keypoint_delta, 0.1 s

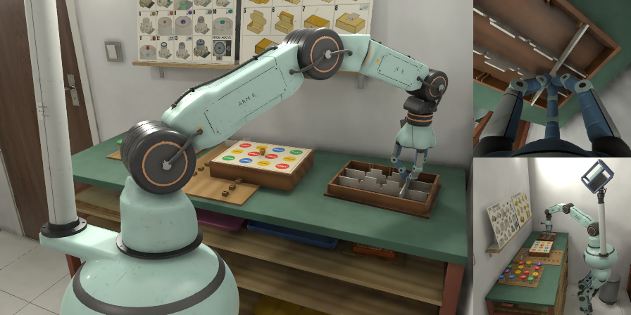R 444 474 990, -3 100 3, 85 5 -52, 0, tips 0 -10 147, 6 5 146, -6 4 146. Base. Camera 535, -2 37 93, 100 5 0

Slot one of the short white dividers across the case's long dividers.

R500506500504500498496500502t500512494i489492492m512492492 B500500500
